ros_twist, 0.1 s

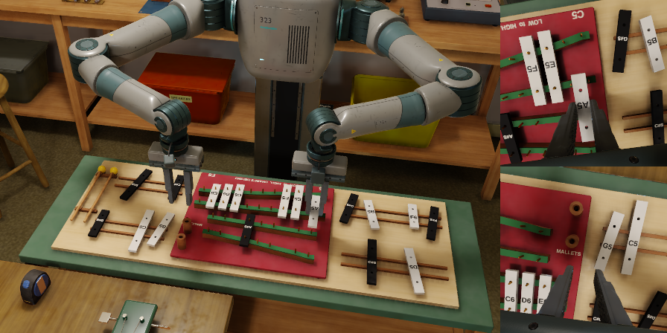R 621 -201 912, 0 1 -100, 0 -100 -1, 35. L 599 151 918, 0 0 -100, 1 100 0, 21. Base. Camera 1650 160 1909, -76 -13 -64, -18 98 1

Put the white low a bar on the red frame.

right_twist: {linear: {x: 0.100, y: -0.144, z: -0.005}, angular: {x: 0.00, y: 0.00, z: 0.00}}
right_gripper: {position: 0.035}
left_twist: {linear: {x: -0.102, y: -0.265, z: -0.002}, angular: {x: 0.00, y: 0.00, z: 0.00}}
left_gripper: {position: 0.000}
cmd_vel: {linear: {x: 0.000, y: 0.000}, angular: {z: 0.00}}
